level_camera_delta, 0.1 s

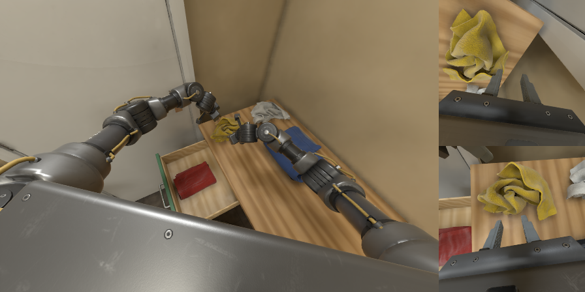R 82 634 494, -18 80 57, 85 -17 50, 40. L -29 609 624, 15 86 49, -60 -31 73, 39. Base. Head 12 56. Camera 1534, 0 83 56, 100 0 0

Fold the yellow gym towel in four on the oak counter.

R537511520492492499500 L500500500 B500500500 E500499
